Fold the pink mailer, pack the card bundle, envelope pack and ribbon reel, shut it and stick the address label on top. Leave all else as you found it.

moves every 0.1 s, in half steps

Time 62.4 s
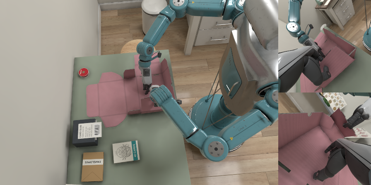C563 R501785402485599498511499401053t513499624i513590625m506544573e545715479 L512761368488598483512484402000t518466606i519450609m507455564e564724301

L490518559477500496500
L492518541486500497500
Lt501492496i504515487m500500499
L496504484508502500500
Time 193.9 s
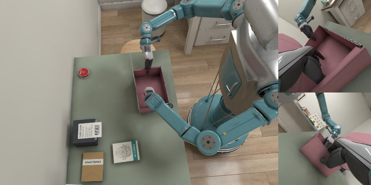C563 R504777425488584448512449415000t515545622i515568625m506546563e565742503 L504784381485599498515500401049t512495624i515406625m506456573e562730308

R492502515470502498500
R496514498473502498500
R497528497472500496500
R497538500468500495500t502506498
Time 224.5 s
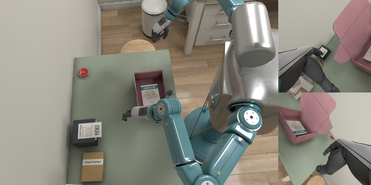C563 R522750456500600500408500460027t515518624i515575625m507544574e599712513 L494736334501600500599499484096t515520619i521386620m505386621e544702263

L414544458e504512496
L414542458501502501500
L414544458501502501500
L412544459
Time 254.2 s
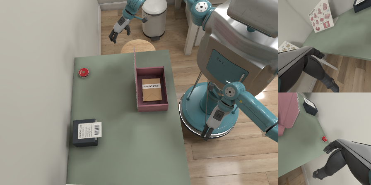C563 R469754465494599509416500445077t515501625i521593626m504594625e541697527 L573758334500600500551500586096t515514622i521394624m504392625e634705301

R517498527500508500500 B498493518
R516500526500508500500 B498493518
R515500527500508500500 B498493518
R515500527500506500500e528500509 B498493517
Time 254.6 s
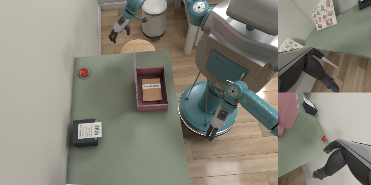C563 R469754465494599509416500445077t515501625i521593626m504594625e540695527 L577758334500600500546500589096t515514622i521394624m504392625e640705304

R515502525500506500500e528502509 B497494516
R513500523500506500500 B497494516
R513498523500506500500 B498494516
R513500523500506500500 B499495515
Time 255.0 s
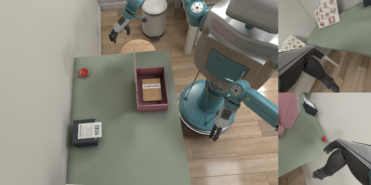C563 R469754465494599509417500445077t515501625i521593626m504594625e540695528 L581758334500600500541500591096t515514622i521394624m504392625e645705308

R512502522500506500500 B498495514
R512500519500506500500 B498495513
R511500520500506500500 B498495512
R509500519500506500500 B499495512
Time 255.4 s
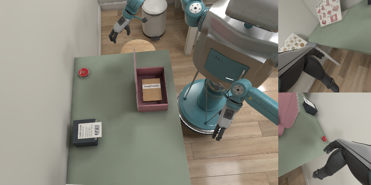C563 R469754466494599509416500445077t515501625i521593626m504594625e540694528 L584758335500600500537500593096t515514622i521394624m504392625e649705311

R509500516 B499496512
R509500516500504500500 B499496511
R509500516501504499500 B498496510
R508500514501504499500 B498496509
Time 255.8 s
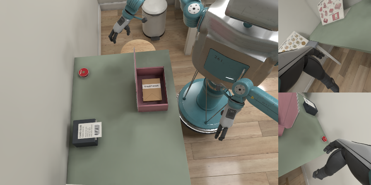C563 R469754465494599509417500445077t515501625i521593626m504594625e540693527 L586758335500600500534500594096t515514622i521394624m504392625e652705313

R508500514500504500500 B499497508
R508500512e517506506 B499497508
R505500509500502500500 B499497507
R504500510500504500500 B499498506
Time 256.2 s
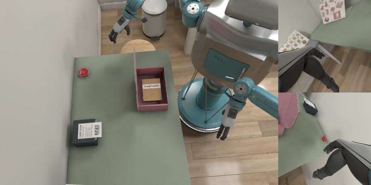C563 R469754465494599509417500445077t515501625i521593626m504594625e540693528 L588758335500600500532500595096t515514622i521394624m504392625e654705315

R505500509 B500498505
R505500506500502500500 B500498505
R503500506 B499499504
R503500506 B499499503
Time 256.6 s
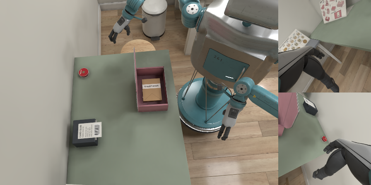C563 R469754465494599509417500445077t515501625i521593626m504594625e540693527 L589758335500600500531500595096t515514622i521394624m504392625e656705316

R504498504500502500500 B500499503
hold
hold
R501500501
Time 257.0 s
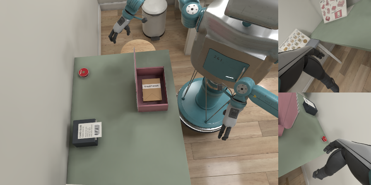C563 R469754465494599509416500445077t515501625i521593626m504594625e540693527 L589758335500600500530500595096t515514622i521394624m504392625e656705317

hold
hold
hold
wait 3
R465504478501490501500
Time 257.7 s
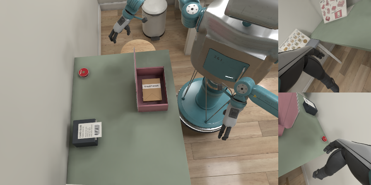C563 R468754465494599509417500445077t515501625i521593626m504594625e540693527 L589758335500600500530500595096t515514622i521394624m504392625e656705317

R431508455503478503500
R414512446503474503500
R415510448503474503500e412520462
R418510448503474506500e418526459
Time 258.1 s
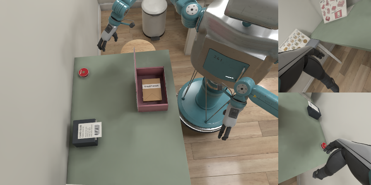C563 R450756453491599509429500430077t515501625i521593626m504594625e521695520 L589758335500600500530500595096t515514622i521394624m504392625e656705317

R418510448503474506500e421528454
R418510448503474506500
R418510448501474504500
R417510449503474503500
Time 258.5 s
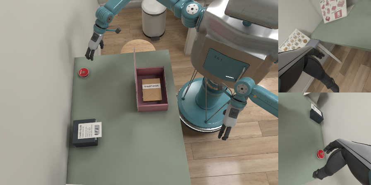C563 R432759442486599508444499417077t515501625i521593626m504594625e505701509 L589758335500600500530500595096t515514622i521394624m504392625e656705317

R417510449504474504500
R417512449503474506500
R421516451503476506500
R436538461503480506500
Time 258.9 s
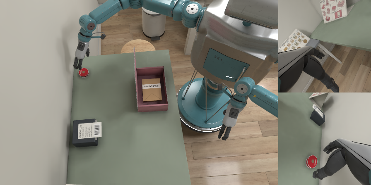C563 R417761431483598508459500409077t515501625i521593626m504594625e491707491 L589758335500600500530500595096t515514622i521394624m504392625e656705317

R456558476501486504500
R478544491
hold
hold
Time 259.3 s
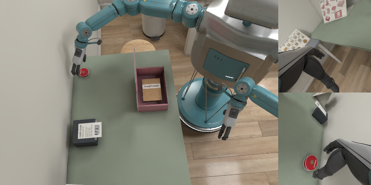C563 R411769428481598507465500406077t515501625i521593626m504594625e488711482 L589758335500600500530500595096t515514622i521394624m504392625e656705317

R500500503
hold
hold
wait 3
R503524500
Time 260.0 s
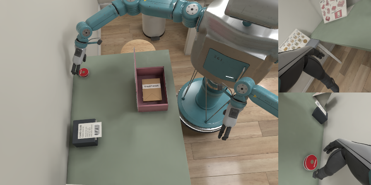C563 R411769428481598507465500406077t515501625i521593626m504594625e488711482 L589758335500600500530500595096t515514622i521394624m504392625e656705317

R504548502
R504558502
R501556501
R500542500
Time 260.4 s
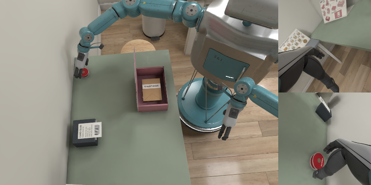C563 R412781428481598507465500406077t515501625i521593626m504594625e487713481 L589758335500600500530500595096t515514622i521394624m504392625e656705317

R500528500
R500516500
R500508500
R500502500
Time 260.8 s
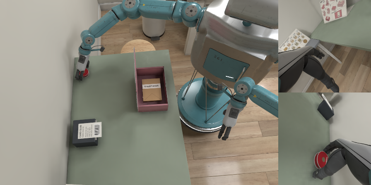C563 R412785428481598507465500406077t515501625i521593626m504594625e487715479 L589758335500600500530500595096t515514622i521394624m504392625e656705317

hold
Ri501501500
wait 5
Rt500503500i500496500m500495500
hold
Rt500503500m500495500
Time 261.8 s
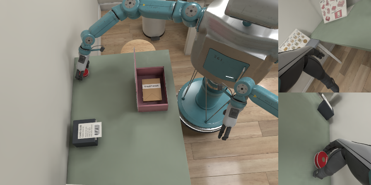C563 R412785428481598507465500406072t516503625i521591626m504590625e487715479 L589758335500600500530500595096t515514622i521394624m504392625e656705317

R500502500t500503500i500496500m500495500
Rt500503500i500496500m500495500
Rt500503500i500496500m500495500
Rt500503500i500495500m500495500
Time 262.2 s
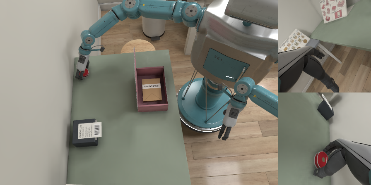C563 R412785428480598507465499406065t516506625i521588625m504584625e487715479 L589758335500600500530500595096t515514622i521394624m504392625e656705317

Rt500503500i500495500m500495500
Rt500503500i500495500m500495500
Rt500503500i500495500m500495500
Rt500503500i500495500m500495500
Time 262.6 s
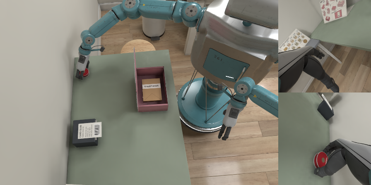C563 R412785428480598507465499406057t516509625i521584625m504579625e487715479 L589758335500600500530500595096t515514622i521394624m504392625e656705317

Rt500503500i500495500m500495500
Rt499499500i500495500m500500499
Ri500495500m500501500
Ri500495500
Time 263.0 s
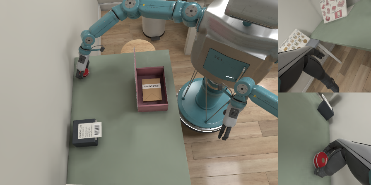C563 R412785428480598507465499406056t515508625i521580625m504579625e487715479 L589758335500600500530500595096t515514622i521394624m504392625e656705317

Rt500499500i500495500
Ri500495500
Ri500495500
Ri500495500
Rt500502500i500499500m500499500
Rt500507499i500497499m500497499
Rt501512499i500494499m500496499
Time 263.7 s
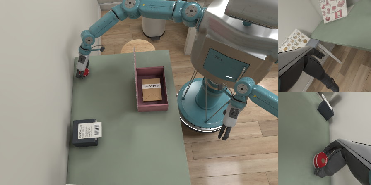C563 R412785428480598507465499406054t515509624i521577625m504577625e487715480 L589758335500600500530500595096t515514622i521394624m504392625e656705317

Rt501512499i500492499m500496499
Rt501512499i500490499m500494499
Ri500489499
hold
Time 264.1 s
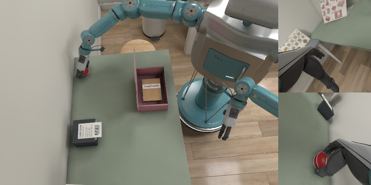C563 R412785428480598507465499406052t515509624i521577625m504576625e487715480 L589758335500600500530500595096t515514622i521394624m504392625e656705317

Rt500512499
R500496500
R500482500
R500456500
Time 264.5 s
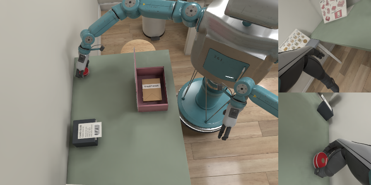C563 R412782428481598507465500406052t515509624i521576625m504576625e487714480 L589758335500600500530500595096t515514622i521394624m504392625e656705317

R500426500
R500406500
R499400501
R500420500
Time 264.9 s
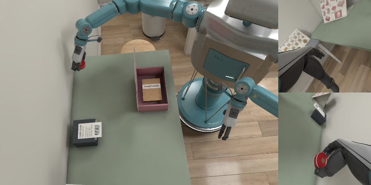C563 R412765428480598507465500406052t515509624i521576625m504576625e488710484 L589758335500600500530500595096t515514622i521394624m504392625e656705317

R500462500
R500492500
hold
hold
R537496522500512500500
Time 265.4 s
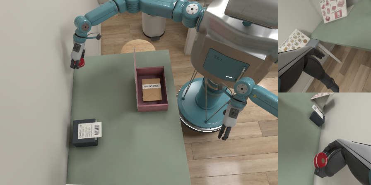C563 R412760428481598507465500406052t515509624i521576625m504576625e488709484 L589758335500600500530500595096t515514622i521394624m504392625e656705317

R576494546500524500500e551474598
R596490558500528500500e569472606
R594492554500528500500e569476589
R593494553500528497500e572472577
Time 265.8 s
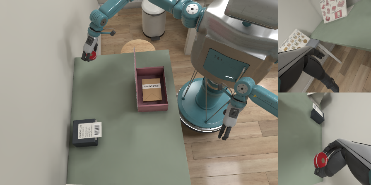C563 R430758440481598511447500415052t515509624i521576625m504576625e501703505 L589758335500600500530500595096t515514622i521394624m504392625e656705317

R593492553499528499500e574472568
R594490554499528499500e577474559
R593490553500526497500e580478554
R592492554500526497500e582482547
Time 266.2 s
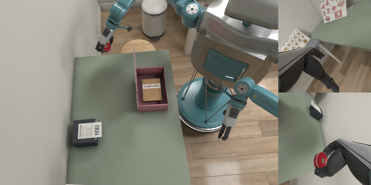C563 R450756452484598514431499427052t515509624i521576625m504576625e518698519 L589758335500600500530500595096t515514622i521394624m504392625e656705317

R592492554500528497500e586484542
R592492554500528497500e592486537
R585492549500526500500e591488527
R553496530501516499500e557496517
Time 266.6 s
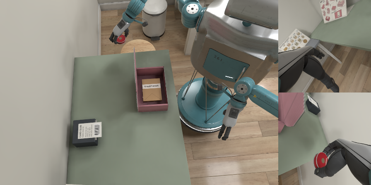C563 R467754462487598517419499441052t515509624i521576625m504576625e538695527 L589758335500600500530500595096t515514622i521394624m504392625e656705317

R518500511500506497500e518498505
hold
hold
hold
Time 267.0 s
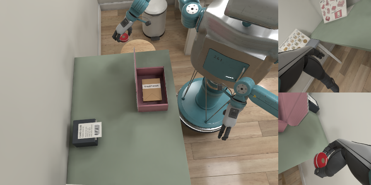C563 R471754465489598517416500445052t515509624i521576625m504576625e540694528 L589758335500600500530500595096t515514622i521394624m504392625e656705317

hold
R500500500
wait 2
R499500499
B500500499
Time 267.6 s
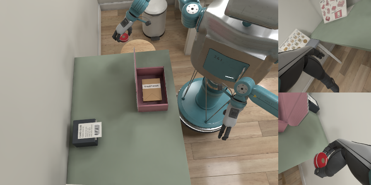C563 R471754465489598517416500445052t515509624i521576625m504576625e540694528 L589758335500600500530500595096t515514622i521394624m504392625e656705317

R497500497 B500501498
R497500494 B500501497
R497500491500498500500 B499501496
R495500491 B499502496
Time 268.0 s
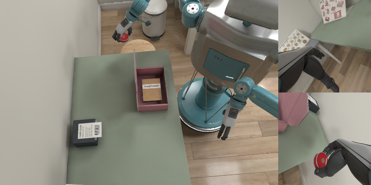C563 R471754465489598517416500445052t515509624i521576625m504576625e540694528 L589758336500600500531500595096t515514622i521394624m504392625e656705316

R493498490500498500500 B499502495
R493498487501496501500 B499502493
R491500484 B499503492
R491500484500496500500 B499503492
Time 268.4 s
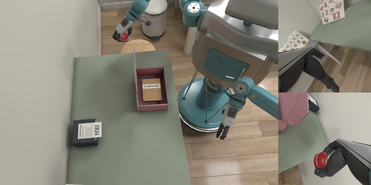C563 R471754465488598518416500445052t515509624i521576625m504576625e539695528 L588758336500600500533500594096t515514622i521394624m504392625e654705315

R491500481 B499503491
R488500481500496500500 B499503490
R487500480500496500500 B498504489
R487500477500496500500 B498504489
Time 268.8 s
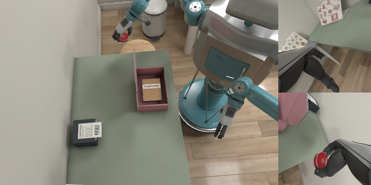C563 R471754465489598518416500446052t515509624i521576625m504576625e539695529 L586758337500600500536500593096t515514622i521394624m504392625e652705314

R488500476499494501500 B498504488
R485500473499494501500 B498505487
R484500471500494500500 B498505486
R484500471500494500500e466510488 B498505485
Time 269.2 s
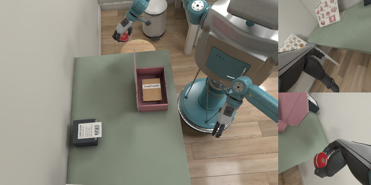C563 R471754465489598517416500445052t515509624i521576625m504576625e538695530 L584758338500600500540500592096t515514622i521394624m504392625e649705313

R483500470500494500500e466512488 B498506484
R481500468500494500500e465508486 B498506483
R483498467500492500500e464508485 B498506483
R481500465500492500500 B498506483
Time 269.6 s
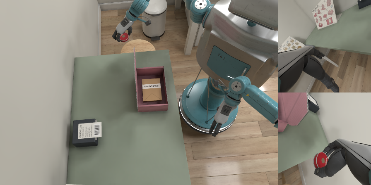C563 R471754466489598517416500445052t515509624i521576625m504576625e538698531 L581758340500600500545500589096t515514622i521394624m504392625e645705311

R480500464500492500500 B497506482
R479500463500492500500 B497507481
R479500463500492500500 B497507480
R479500460500492500500 B498507480
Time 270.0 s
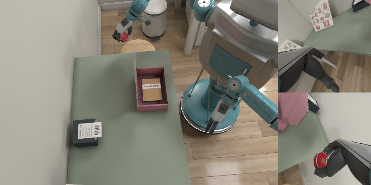C563 R472754466489598517416500446052t515509624i521576625m504576625e538699531 L578758342500600500550500587096t515514622i521394624m504392625e640705309

R479500460500492500500 B498507480
R477500458500492503500 B497507479
R477498458500492503500t501514499 B497507478
R477500458500492500500 B497508478
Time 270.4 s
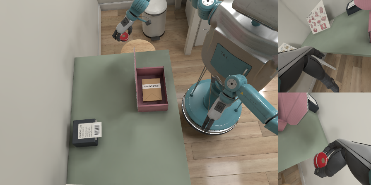C563 R472754466488598518416500446052t515509624i521576625m504576625e538701531 L575758344500600500556500583096t515514622i521394624m504392625e635705307

R473500457500490500500 B497508478
R475500455500490500500 B497508478
R475500455500490500500 B497508477
R475500452500492500500 B496508476
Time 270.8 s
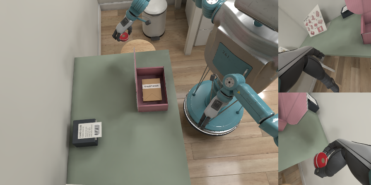C563 R471754466489598518416500446052t515509624i521576625m504576625e540704530 L572758347500600500562500579096t515514622i521394624m504392625e629705306

R475500452500492500500 B496508476
R475500455499490501500 B497509477
R473500454499490501500 B497509476
R473500451500490500500 B497509476
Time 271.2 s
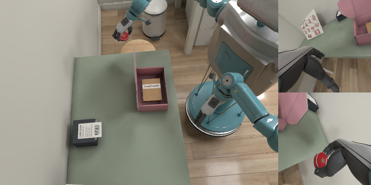C563 R472754467489598517416500446052t515509624i521576625m504576625e542707529 L569758350500600500567500574096t515514622i521394624m504392625e623705305

R473498451500490500500 B497508476
R475498452500490500500 B497508476
R473500454501490501500 B497509476
R472500452500490503500 B496509475
